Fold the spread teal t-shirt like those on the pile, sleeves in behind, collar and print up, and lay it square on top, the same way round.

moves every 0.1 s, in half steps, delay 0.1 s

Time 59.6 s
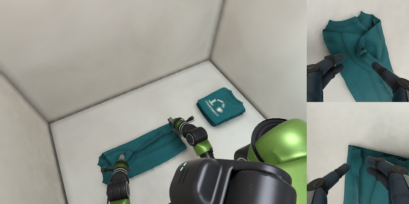C555 R520756384481590539559542432033t500475646i512524647m488524647e577724272 L451756330483592534508467594072t500545646i512456647m488456647e476721212

L479504524470506489500
L478504526468506489500
L476504528468506489500
L476504526468506489500
L476504526468506489500
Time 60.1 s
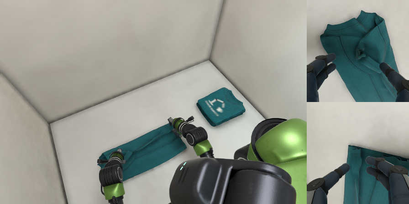C555 R520756384481590539559542432033t500475646i512524647m488524647e577724272 L447757335491598515510486599090t500554646i512447647m488447647e473726230

L479502524470506489500
L481502523471506490500
L484502519477504493500
L487500514481504494500
R500498498 L490502508
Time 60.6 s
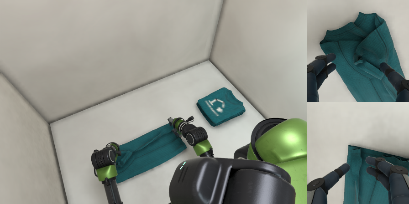C555 R520757384481590539559542432033t500475646i512524647m488524647e577724272 L443758339497600496513504599090t500554646i512447647m488447647e468727247

L495510503492502498500
L498522500496500499500
L500530500
L500536498
L500536498
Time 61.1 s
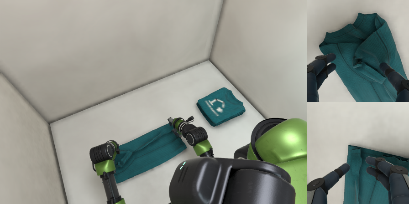C555 R520756384481590539559542432033t500475646i512524647m488524647e577724272 L442762340499600491514509599090t500554646i512447647m488447647e467727248

L500532498
L500526498
L502520498
hold
hold
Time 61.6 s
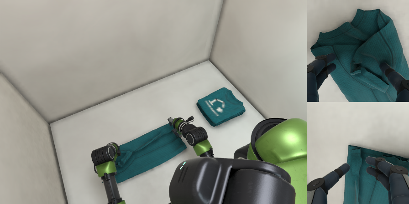C555 R520756384481590539559542432033t500475646i512524647m488524647e577724272 L442768340499600491514509599090t500554646i512447647m488447647e468727247

hold
L500500498
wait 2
L503498495
L508498490
L516498483
